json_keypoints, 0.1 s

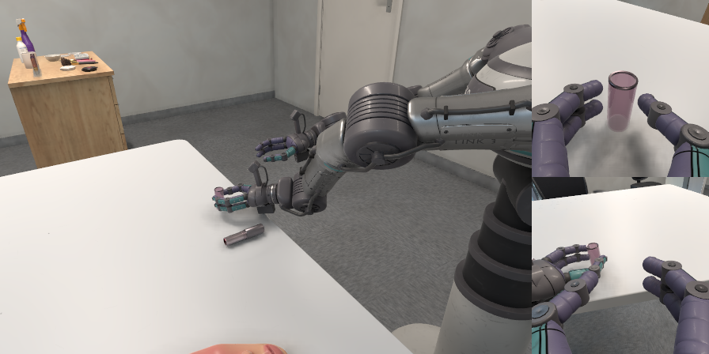R 469 -43 76, 79 59 -15, 60 -80 0, 30, tips 0 -21 96, 8 20 97, -8 20 97. L 528 57 26, 98 0 -19, 0 -100 0, 23, tips 0 18 96, 8 -17 97, -8 -17 97. Camera 278 620 384, 24 -85 -46, -96 -26 -3
{"right": {"points": [374.6, -114.8, 94.8, 454.4, -23.7, 76.2, 484.2, -63.3, 76.2], "thumb": [0.0, -20.8, 96.3], "index": [7.6, 20.1, 97.1], "middle": [-7.6, 20.1, 97.1]}, "left": {"points": [409.7, 56.7, 48.7, 527.5, 35.3, 26.1, 527.5, 78.3, 25.9], "thumb": [0.0, 17.5, 96.2], "index": [7.6, -17.0, 96.9], "middle": [-7.6, -16.7, 96.8]}}

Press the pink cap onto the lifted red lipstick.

{"right": {"points": [374.2, -110.5, 94.4, 454.1, -19.5, 75.9, 483.7, -58.8, 75.8], "thumb": [0.0, -20.5, 96.4], "index": [7.6, 20.0, 97.3], "middle": [-7.6, 20.0, 97.3]}, "left": {"points": [400.7, 57.6, 51.3, 518.6, 33.1, 28.7, 518.5, 82.2, 28.5], "thumb": [0.0, 20.4, 96.2], "index": [7.6, -19.7, 96.9], "middle": [-7.6, -20.4, 96.8]}}
